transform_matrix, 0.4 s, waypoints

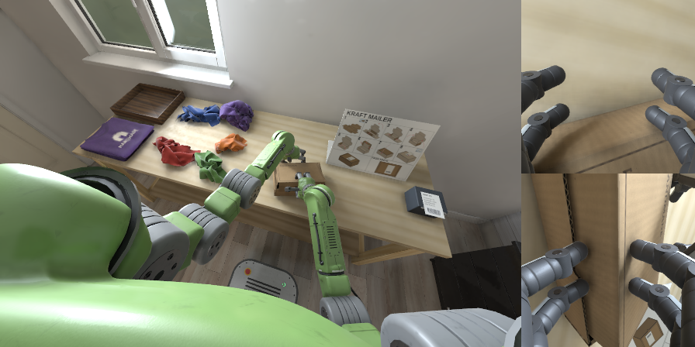R 532 -38 912, 62 20 -76, 72 23 65, 33, tips 18 -24 145, 18 25 146, -18 26 146, -18 -26 146. L 701 18 864, 40 -25 -88, 13 -94 32, 70, tips 19 43 147, 18 -43 146, -18 -43 146, -18 43 147. Base. Head 17 57. Camera 100 21 1616, 51 16 -84, 30 -95 0
right matrix: -0.304 0.723 0.620 0.532 0.953 0.227 0.202 -0.038 0.006 0.652 -0.758 0.912; gripper: 0.033; thumb: 0.018 -0.024 0.145; index: 0.018 0.025 0.146; middle: -0.018 0.026 0.146; ring: -0.018 -0.026 0.146
left matrix: 0.909 0.126 0.397 0.701 0.240 -0.937 -0.253 0.018 0.340 0.325 -0.883 0.864; gripper: 0.070; thumb: 0.019 0.043 0.147; index: 0.018 -0.043 0.146; middle: -0.018 -0.043 0.146; ring: -0.018 0.043 0.147
base: 0.000 0.000 0.000
head: 0.302 1.000

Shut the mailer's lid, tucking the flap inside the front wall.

right matrix: -0.304 0.856 0.418 0.521 0.953 0.270 0.140 -0.044 0.007 0.441 -0.898 0.892; gripper: 0.039; thumb: 0.018 -0.028 0.146; index: 0.018 0.028 0.146; middle: -0.018 0.029 0.146; ring: -0.018 -0.029 0.146
left matrix: 0.909 0.122 0.398 0.701 0.237 -0.938 -0.252 0.018 0.342 0.323 -0.882 0.864; index: 0.018 -0.044 0.147
